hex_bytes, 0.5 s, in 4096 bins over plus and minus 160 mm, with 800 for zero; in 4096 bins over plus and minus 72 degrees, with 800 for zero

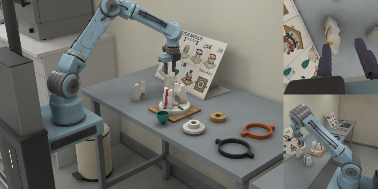R 129 718 1908, 0 100 -1, -82 -1 -57, 38. Base. Camera 1714, -2 41 91, 100 4 0

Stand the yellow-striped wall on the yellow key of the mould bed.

57E71689C80F7F7848791800800800
